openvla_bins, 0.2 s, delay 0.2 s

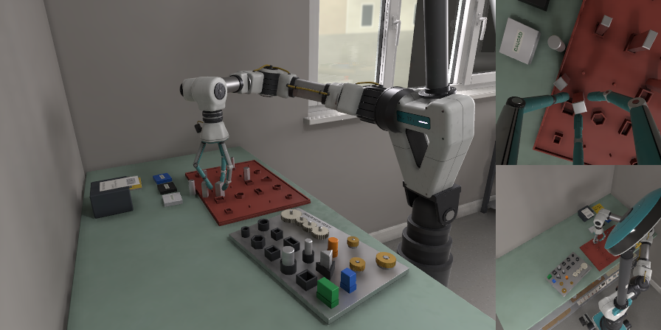R -92 62 1040, 5 94 34, 97 -12 20, 36, tips 0 -24 200, 21 12 200, -21 12 199. Base. Camera 1301, -5 -94 -34

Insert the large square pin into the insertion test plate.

128 128 128 128 128 128 34 128 131 128 126 127 128 130 127 128 128 128 128
